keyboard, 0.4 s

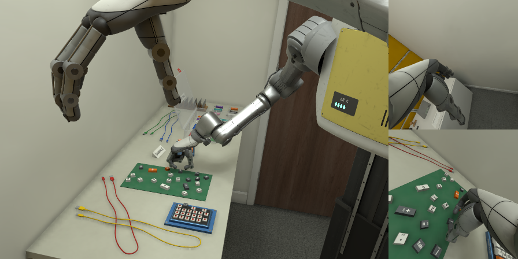R -10 672 1154, 2 100 -1, -100 2 8, 15, tips 16 29 122, 18 73 124, 7 47 80, -11 44 71. L -75 120 362, 0 100 0, 87 0 49, 104, tips 9 10 133, 25 -112 135, 6 -113 135, -11 -113 131. Base. Camera 697, 3 39 92, 100 -7 0

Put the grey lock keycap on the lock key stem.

R> f2 w1
